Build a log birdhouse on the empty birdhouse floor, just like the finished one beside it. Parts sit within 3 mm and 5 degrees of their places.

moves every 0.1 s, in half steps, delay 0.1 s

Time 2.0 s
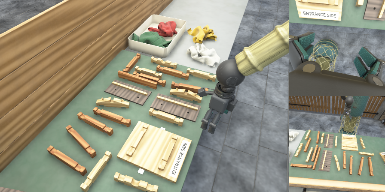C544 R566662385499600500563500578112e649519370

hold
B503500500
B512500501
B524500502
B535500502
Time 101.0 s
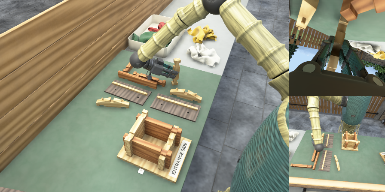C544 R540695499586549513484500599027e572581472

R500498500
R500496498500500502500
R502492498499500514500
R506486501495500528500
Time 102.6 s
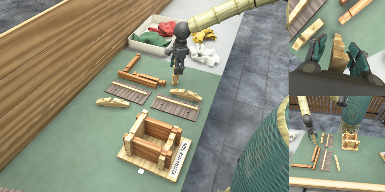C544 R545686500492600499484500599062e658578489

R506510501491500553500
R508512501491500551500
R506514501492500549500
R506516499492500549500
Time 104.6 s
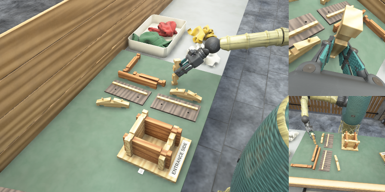C544 R548692501424564487483500599024e707630484

R500488498
R498462496
R495434484503498494500
R493420463503492486500
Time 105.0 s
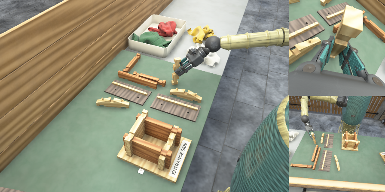C544 R548689501424564487483500599024e707631483

R487420441504486478500
R481432418507482468500
R479446402509478465500
R477458394511476463500e410360516
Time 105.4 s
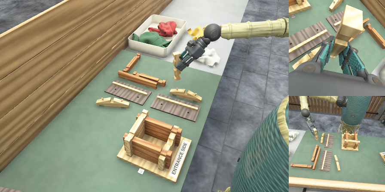C544 R546673490436575484475500597024e701618486

R478470392513476463500e401372511
R478480392513476463500e389374504
R479486396513476465500e380376495
R481490400515478469500e375378483
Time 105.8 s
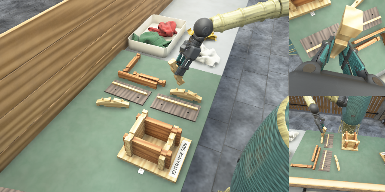C544 R541666467462591483459499591024e680589488

R481494398517478469500e368384474
R481496400519478470500e363396465
R479496400519480470500e357404457
R481498404519480472500
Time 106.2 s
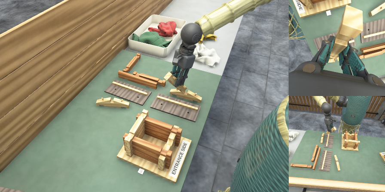C544 R537664445486599492445499583024e652564483

R480500406518480474500
R481500404520480476500
R480500406522480476500e359440417
R480500406522480476500e361452411
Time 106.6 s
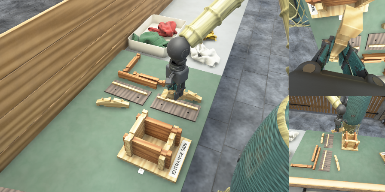C544 R532664425506600506433500574024e621546468

R480502408522480478500e366460404
R480504408524480478500e367466392
R478504408526480480500e374478386
R478506408526480480500e376506406
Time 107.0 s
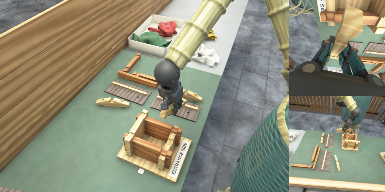C544 R528665404521594526422500563024e591537447

R480510410526480482500e381520413
R480516414526482482500e387518393
R483520424523484486500e404514387
R487524443521486490500e424516405
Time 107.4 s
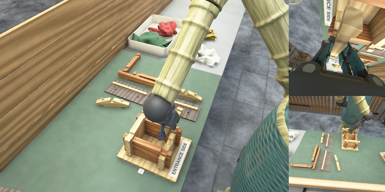C544 R524667385528583548414500551024e565538425

R493520469513490493500
R499510492
hold
hold
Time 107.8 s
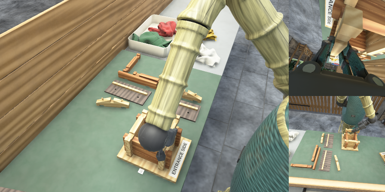C544 R522671376529576558410500545024e554541411

R500504498
R504522500500500502500
R508540505
R506540505500498502500
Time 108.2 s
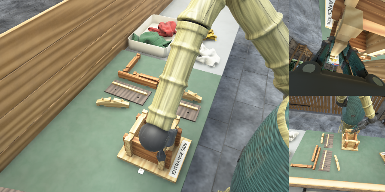C544 R522673376529576558411500545024e553542410

R502530500
R500520498e488514501
R500516500
R500512500
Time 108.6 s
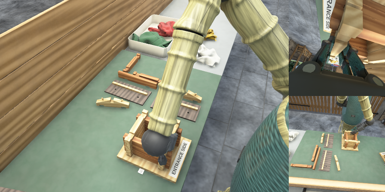C544 R523680377528577558410499544024e550545409

R500510500500500500516
R498504498
hold
hold
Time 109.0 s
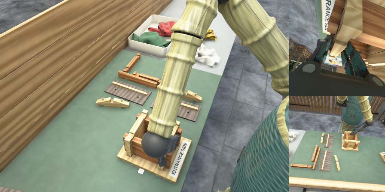C544 R523682377528577558410499544040e548546409

R500494500
R500466500
R499438506e541466518
R493430535e555466541
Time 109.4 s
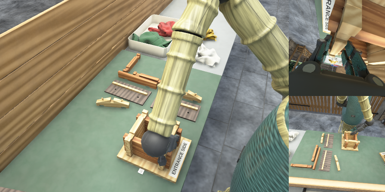C544 R523680377528577558410499544040e550544409

R484442569498500502506
R478466592496500504500
R475488600493500505500e551498577
R475502602491498507500e547510583
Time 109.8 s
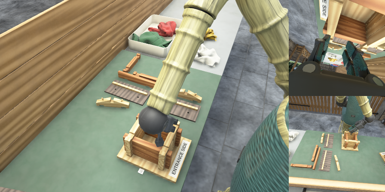C544 R520668390526578556410498544046e563538421

R473510604491498509500e545516582
R473516604491498509500e545520578
R475518602491498509500e543524574
R473518604491498509500e546526572
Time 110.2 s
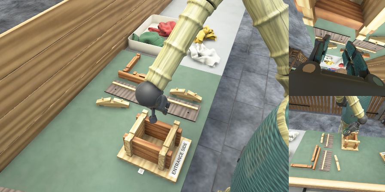C544 R514669412521584551410496543046e573542439

R473518604491498509500e544530570
R473520602491498509500e544532568
R473520602491498509500e544534564
R473520602491498509500e543536560
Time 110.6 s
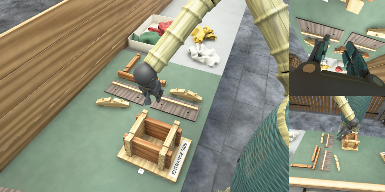C544 R508673435515588544410494543046e583548454

R473518602491498511500e543538558
R473518602491498511500e539538556
R473520602491498509500e536542551
R471520604491498509500e534544549
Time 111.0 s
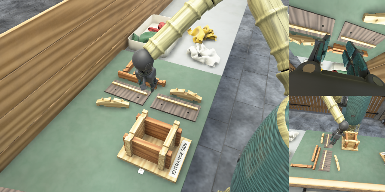C544 R502677457509592538410491543046e592556467

R471520604491498509500e532548547
R471518604491498511500e528546543
R473520602491498509500e525548538
R471518602491498509500e521550536
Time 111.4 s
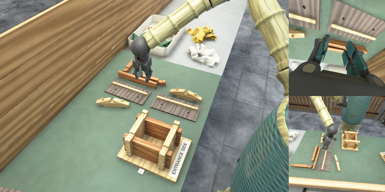C544 R497681480503595531410489543046e598566477

R471518602491498509500e517552536
R471518602491498511500e513550531
R471518602491498511500e507554529
R471518602491498509500e502558526
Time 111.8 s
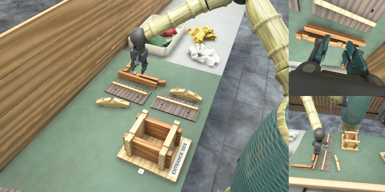C544 R491685502496597524411486542046e602577485

R471520602491498509500e494560524
R471522602491498509500e488560519
R469520600491498509500e482564516
R471520594491498509500
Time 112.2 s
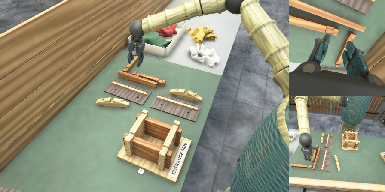C544 R485689525490598516411484542046e601590490

R474524588491498509500
R478524570493500507500
R482522549495500506500
R488512523500500504500
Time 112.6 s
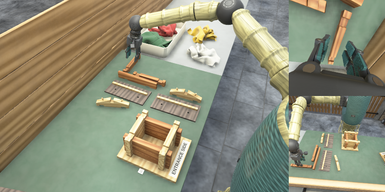C544 R480694544485598509411483543046e595603491

R495504506
hold
hold
R496522498500500502500
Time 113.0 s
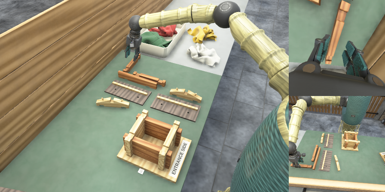C544 R479696547483598508412481543046e593606491

R496544498
R498556498e494532503
R498550498e498532504
R500538498e496522502
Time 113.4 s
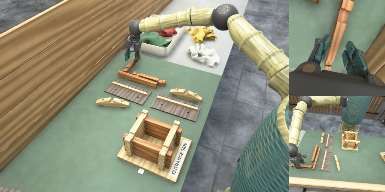C544 R479703547482598508412481543046e592610492

R500522498
R500508498
hold
hold
